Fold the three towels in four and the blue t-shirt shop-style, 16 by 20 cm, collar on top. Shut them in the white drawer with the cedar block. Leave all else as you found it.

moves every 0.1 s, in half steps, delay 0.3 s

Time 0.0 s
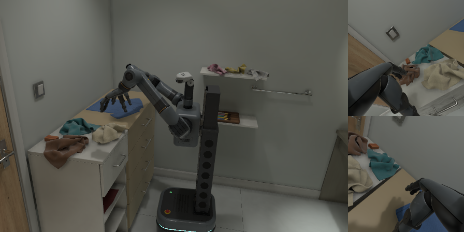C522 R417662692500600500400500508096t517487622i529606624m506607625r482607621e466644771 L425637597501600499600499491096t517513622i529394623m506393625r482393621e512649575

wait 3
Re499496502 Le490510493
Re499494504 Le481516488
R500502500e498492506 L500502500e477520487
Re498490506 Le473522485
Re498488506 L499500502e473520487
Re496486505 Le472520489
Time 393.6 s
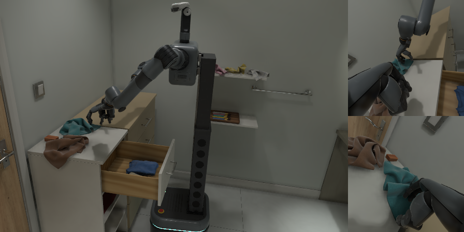C522 R381685658493600499401493485047t517515624i526578625m506579625r485579621e453612738 L414660608501600500565499424000t523456581i523453624m506456575r487460567e493558570

R501512498502502501500
R502514499
R502514499
R502514499
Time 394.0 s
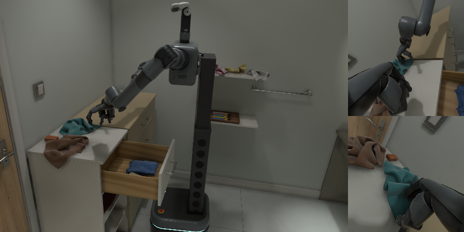C522 R381686658493600499401493485047t517515624i526578625m506579625r485579621e453612738 L414660608501600500565500424000t523456581i523453624m506456575r487460567e493558570

R501512498e499496491
R501512498e497492491
R501512498e499494491
Re499496496
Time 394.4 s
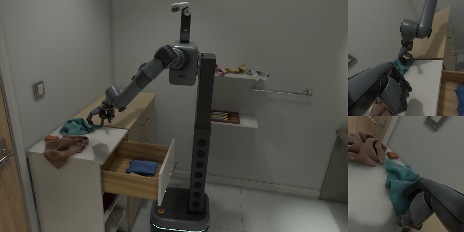C522 R381690658493600499401493486047t517515624i526578625m506579625r485579621e455613735 L414660608501600500565500424000t523456581i523453624m506456575r487460567e493558570

R502504501
R502504501500502500500
hold
R500504500
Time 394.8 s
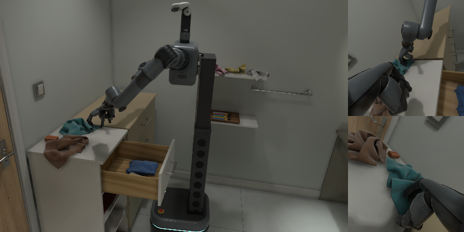C522 R381691657493600499401493486047t516515623i526578625m506579625r485579621e454612734 L414660608501600500565500424000t523456581i523453624m506456575r487460567e493558570

hold
hold
R500506500
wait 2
R500508500t501499501
hold
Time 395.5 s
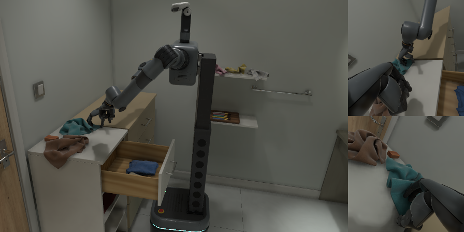C522 R381691657493600500401493486047t516515623i526578625m506579625r485579621e454612734 L414660608501600500565500424000t523456581i523453624m506456575r487460567e493558570

Rt502500501
hold
R500508500t502499500
hold
R500506500
hold
Rt503499500
R502506501
hold
Rt501502500i500498500m500497500r500497500
Rt500505500i500495500m500495500r500495500
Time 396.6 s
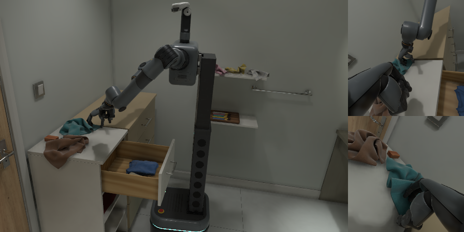C522 R381691657493600500401493486047t516515624i526578625m506579625r485579621e454612734 L414660608501600500565500424000t523456581i523453624m506456575r487460567e493558570

R501508498m500495500
Ri500495500m500495500r500495500
Rt501505500i500495500m500495500r500495500
Rm500495500r500495500
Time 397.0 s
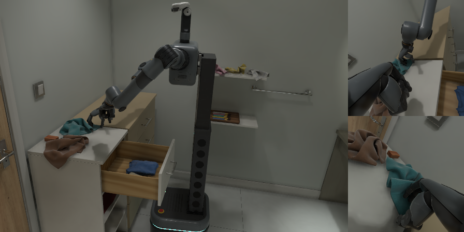C522 R381691658493600500401493486045t517515623i526578625m506577625r485577621e454612734 L414660608501600500565500424000t523456581i523453624m506456575r487460567e493558570

R498506501t501505500i500495500m500495500r500495500
Rt502506500i500495500m500495500r500495500
R498508501m500495500r500495500
Rt501506500i500495500m500495500r500495500
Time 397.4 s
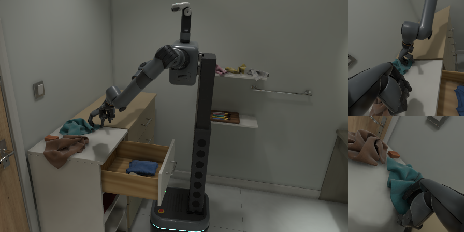C522 R382691657493600499401493486037t515517623i526571625m506571625r485571621e454612733 L415660608501600500565500424000t523456581i523453624m506456575r487460567e493558570

Rt501507500i500495500m500495500r500495500
R498506501t501507500i500495500m500495500r500495500
Rt501508500i500495500m500495500r500495500
Rt501508500i500495500m500495500r500495500
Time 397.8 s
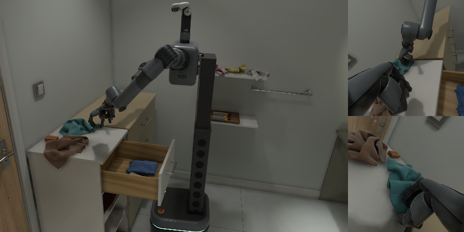C522 R382691657493600499401493486030t516519624i525565625m506564625r486564621e454612734 L415660608501600500565500424000t523456581i523453624m506456575r487460567e493558570

R497508503t501508500i500495500m500494500r500495500
Rt501509500i499494500m500494500r500495500
Rt501509500i499494500m500494500r500495500
Rt501510499i499494500m500494500r500495500
